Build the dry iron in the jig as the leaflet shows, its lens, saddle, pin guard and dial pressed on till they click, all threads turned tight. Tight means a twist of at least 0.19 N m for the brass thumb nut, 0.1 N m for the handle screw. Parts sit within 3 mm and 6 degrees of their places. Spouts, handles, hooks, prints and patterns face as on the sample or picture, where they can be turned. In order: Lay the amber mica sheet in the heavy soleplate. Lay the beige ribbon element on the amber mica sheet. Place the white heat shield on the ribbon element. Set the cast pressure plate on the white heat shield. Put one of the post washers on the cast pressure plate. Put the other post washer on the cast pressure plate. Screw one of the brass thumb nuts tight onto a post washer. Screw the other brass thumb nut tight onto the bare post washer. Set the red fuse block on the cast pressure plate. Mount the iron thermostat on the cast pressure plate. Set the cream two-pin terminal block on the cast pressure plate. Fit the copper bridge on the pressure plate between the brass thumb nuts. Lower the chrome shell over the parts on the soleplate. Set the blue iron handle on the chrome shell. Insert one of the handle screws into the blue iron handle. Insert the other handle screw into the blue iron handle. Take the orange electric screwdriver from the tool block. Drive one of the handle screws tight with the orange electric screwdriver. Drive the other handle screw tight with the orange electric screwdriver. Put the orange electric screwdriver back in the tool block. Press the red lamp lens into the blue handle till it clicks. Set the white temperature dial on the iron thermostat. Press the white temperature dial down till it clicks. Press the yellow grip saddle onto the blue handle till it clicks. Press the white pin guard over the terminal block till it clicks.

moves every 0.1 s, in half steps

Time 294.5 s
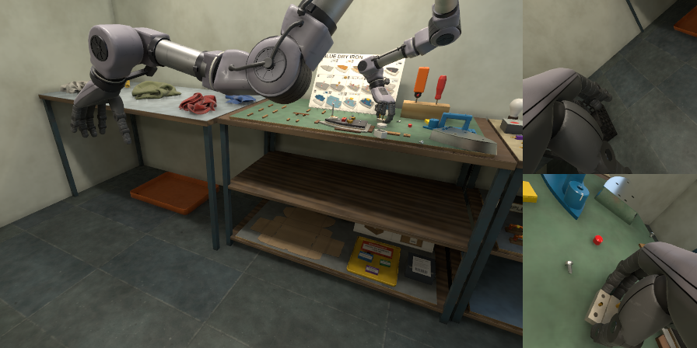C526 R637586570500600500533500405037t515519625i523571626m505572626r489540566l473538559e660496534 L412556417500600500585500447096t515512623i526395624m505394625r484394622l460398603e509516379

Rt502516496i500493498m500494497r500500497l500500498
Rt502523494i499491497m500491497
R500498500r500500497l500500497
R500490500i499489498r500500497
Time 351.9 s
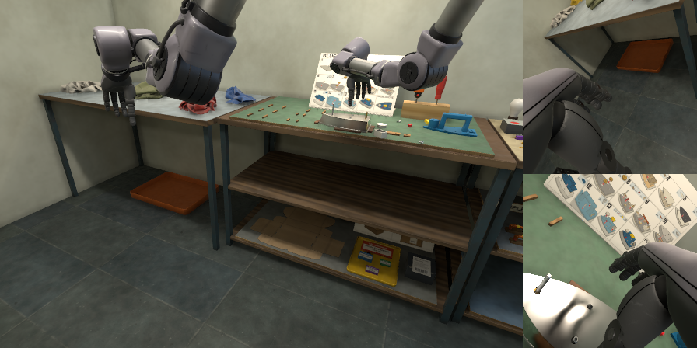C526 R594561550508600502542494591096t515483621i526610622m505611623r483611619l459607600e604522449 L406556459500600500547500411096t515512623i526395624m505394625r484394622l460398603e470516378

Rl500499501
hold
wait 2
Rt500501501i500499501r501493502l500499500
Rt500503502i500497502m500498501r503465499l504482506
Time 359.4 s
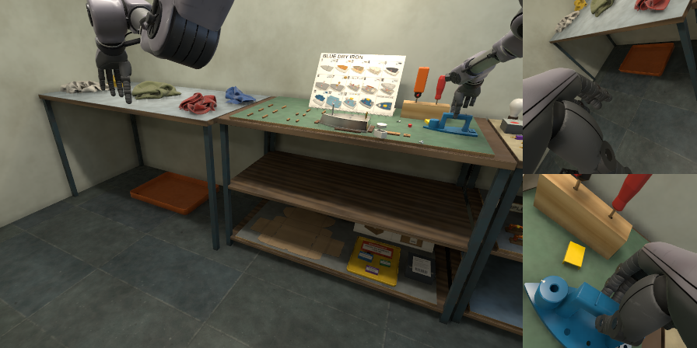C526 R694572539499600500546501589019t514530624i522564626m505565625r489541563l473538557e666490444 L406541459500600500547500411096t515512623i526395624m505394625r484394622l460398603e470501378

R502462501r500500497l500500498
R501454502r500500497l500500498
R499462502
R499476502i498473488r500501497l500501498
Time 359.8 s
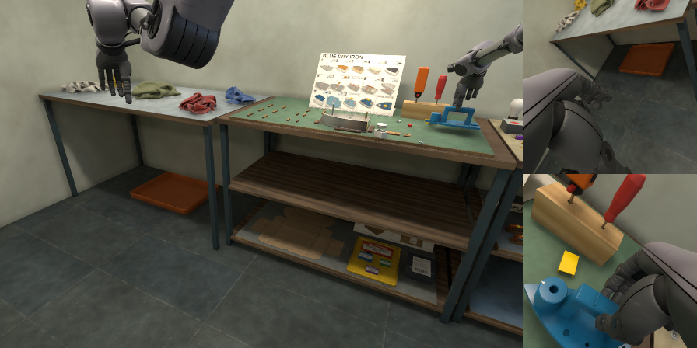C526 R695564539500600500546500589019t514531624i522564626m505565625r488541559l473538555e672485441 L406541459500600500547500411096t515512623i526395624m505394625r484394622l460398603e470501378

R500488500
hold
Rr500501499l500501498
hold
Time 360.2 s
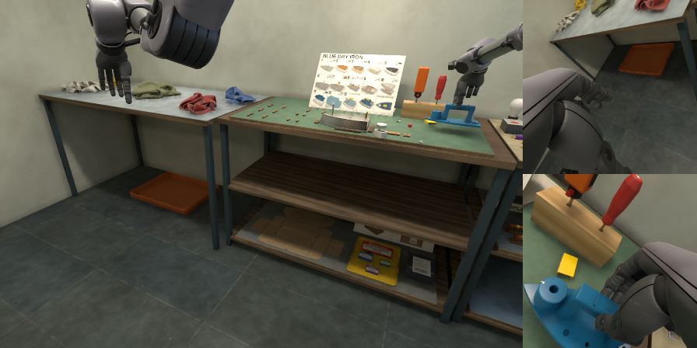C526 R695562539499600500546501589019t514531624i522564626m505565625r488542557l473539552e674484441 L406541459500600500547500411096t515512623i526395624m505394625r484394622l460398603e470501378

hold
R484488499
R464474496
R439458495
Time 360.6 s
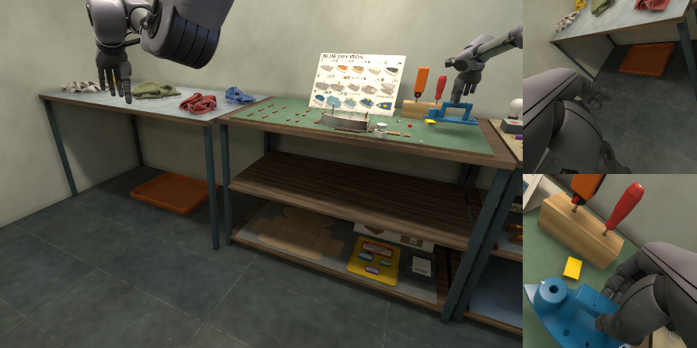C526 R690559538500600500546500589019t514531624i522564626m505565625r488542556l472539551e675483439 L406541459500600500547500411096t515512623i526395624m505394625r484394622l460398603e470501378

R419448491
R407448491
R399452489
R391462489500498500500
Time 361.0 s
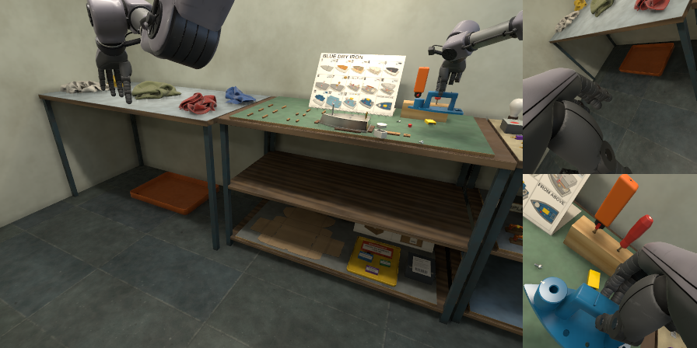C526 R670549536500600500546500589019t514531624i522564626m505565625r488542556l472539551e679480437 L406541459500600500547500411096t515512623i526395624m505394625r484394622l460398603e470501378

R387474488
R386486490
R388494490
R386498490
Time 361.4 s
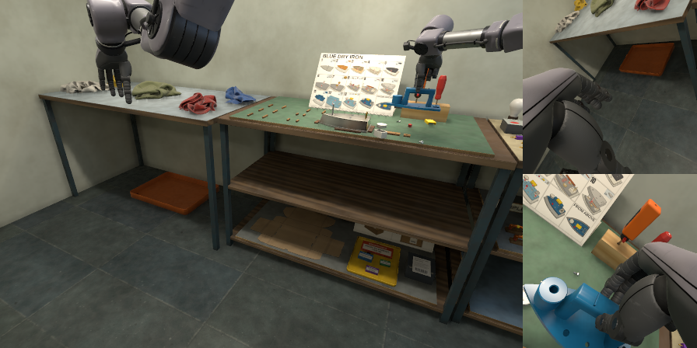C526 R646546534500600500546500589019t514531624i522564626m505565625r488542556l472539551e667493435 L406541459500600500547500411096t515512623i526395624m505394625r484394622l460398603e470501378

R383498487t509544475r500501499l500501499
R383500487
R389500488502500501500
R388500490
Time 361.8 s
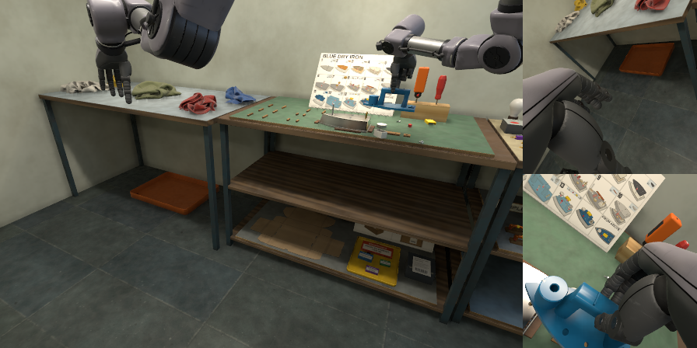C526 R622546532500600501546499589019t515531624i522564626m505564625r488543555l472540550e643508433 L406541459500600500547500411096t515512623i526395624m505394625r484394622l460398603e470501378

R387498488500498500500
R395498490
R409500490
R425500493
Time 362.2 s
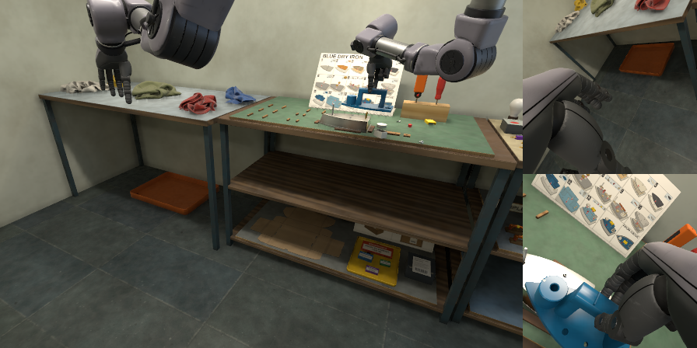C526 R603546530500600501545499589019t515531624i522564626m505564625r488543555l472540550e618513431 L406541459500600500547500411096t515512623i526395624m505394625r484394622l460398603e470501378

R442500493
R459500496
R478498498
R490498499
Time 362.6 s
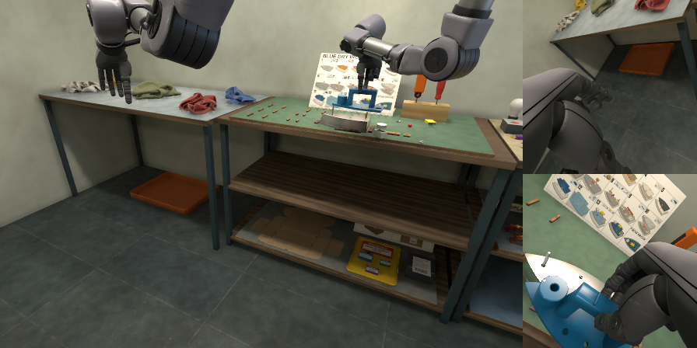C526 R594546529500600501545499589019t515531624i522564626m505564625r488543555l472540550e609514430 L406541459500600500547500411096t515512623i526395624m505394625r484394622l460398603e470501378

hold
hold
hold
R499500516
R496500534
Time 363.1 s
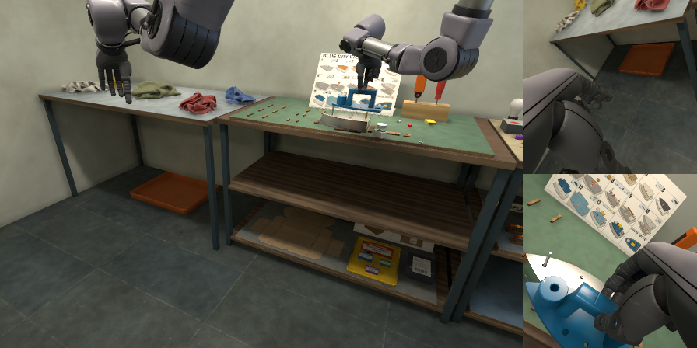C526 R593546529500600501545499589019t515531624i522564626m505564625r488543555l472540550e608513431 L406541459500600500547500411096t515512623i526395624m505394625r484394622l460398603e470501378

R496496557502498501500
R494496569502496501500
R494498569
R495498565500498500500
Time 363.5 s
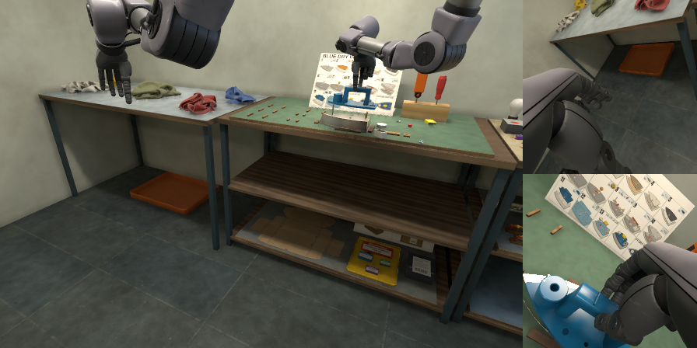C526 R593546541500600501543499590019t515531624i522564626m505564625r488543555l472540550e607510442 L406541459500600500547500411096t515512623i526395624m505394625r484394622l460398603e470501378

R495500553500498500500
R496502541
R499504525
R500504513
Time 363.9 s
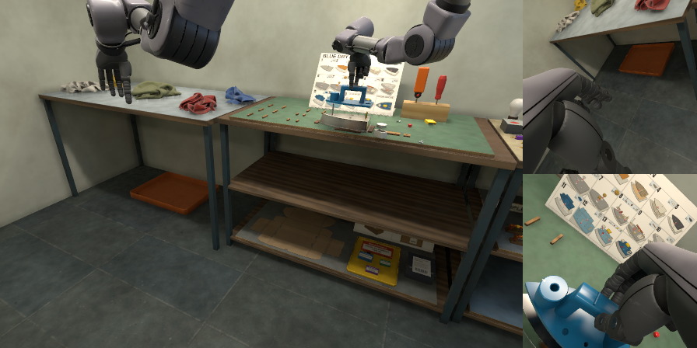C526 R592547552500600501542499591019t515531624i522564626m505564625r488543555l472540550e605506450 L406541459500600500547500411096t515512623i526395624m505394625r484394622l460398603e470501378

R499502504
R499502502
hold
hold
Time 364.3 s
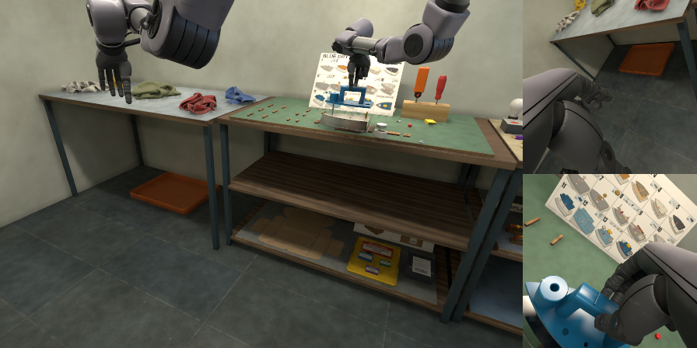C526 R592548552500600501542499591019t515531624i522564626m505564625r488543555l472540550e605506451 L406541459500600500547500411096t515512623i526395624m505394625r484394622l460398603e470501378

hold
R501506498500498500500
R501512498
R501514498
